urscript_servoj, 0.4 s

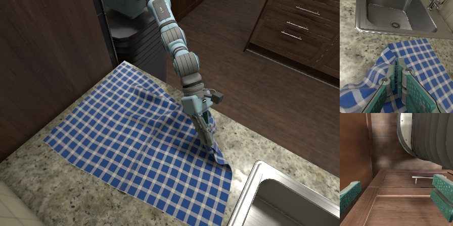R joints -16 13 125 13 -109 8, 223 -252 648, 0 0 -100, 0 100 0, 120. L joints 66 52 44 4 -72 -135, 468 741 997, 37 65 -67, 93 -20 32, 2. Torso joints 242. Camera 747 768 1527, -46 -28 -85, -57 82 3
servoj([-0.2762, 0.2285, 2.1866, 0.2315, -1.8953, 0.1382]) # right
rq_move(0) # right
servoj([1.1575, 0.9034, 0.7751, 0.0745, -1.2598, -2.3559]) # left
rq_move(251) # left
set_torso([0.242])

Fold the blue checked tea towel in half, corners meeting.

servoj([-0.2766, 0.2291, 2.1867, 0.2324, -1.8948, 0.1389]) # right
servoj([1.1070, 0.7975, 0.7581, -0.0028, -1.2059, -2.2514]) # left
rq_move(255) # left
